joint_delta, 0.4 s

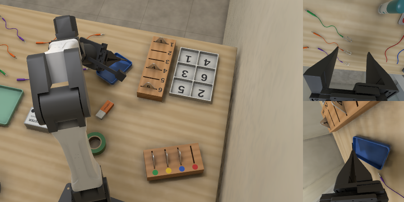R joints 30 18 114 16 121 -61, 476 -196 54, 65 -22 -73, -74 5 -68, 1. L joints 0 25 76 79 89 0, 397 296 113, -1 -2 -100, 0 100 -2, 75. Camera -87 -493 890, 47 16 -87, 32 -95 0

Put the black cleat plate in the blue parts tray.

R501506505487500499499
